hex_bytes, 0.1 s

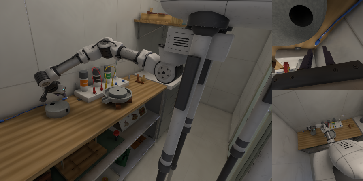R -443 463 822, -1 74 67, -100 -4 3, 32. Base. Camera 1325, 4 43 90, 100 -10 0

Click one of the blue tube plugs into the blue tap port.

7E780F8AD800800800B60800800800
